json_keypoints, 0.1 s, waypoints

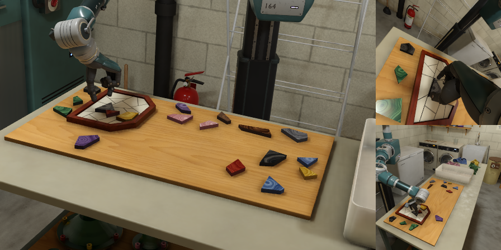R 375 -519 69, 2 2 -100, -73 68 -1, 25, tips 15 19 125, 15 74 125, 6 44 74, -10 40 66, -21 39 59. Base. Camera 1779 -361 656, -90 6 -43, 3 100 7
{"arm": {"points": [372.5, -521.2, 188.9, 391.6, -534.4, 69.1, 358.9, -503.9, 68.9], "thumb": [15.0, 18.9, 124.5], "index": [15.0, 73.7, 125.5], "middle": [6.2, 43.5, 74.1], "ring": [-9.7, 40.1, 65.7], "little": [-21.3, 39.4, 59.1]}, "base": [0.0, 0.0, 0.000]}

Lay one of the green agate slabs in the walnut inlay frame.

{"arm": {"points": [321.8, -587.7, 175.6, 329.8, -598.7, 55.6, 315.9, -574.7, 55.6], "thumb": [16.0, 36.2, 121.6], "index": [17.1, 56.4, 122.5], "middle": [6.2, 43.5, 72.1], "ring": [-9.7, 40.1, 63.7], "little": [-21.3, 39.3, 58.1]}}
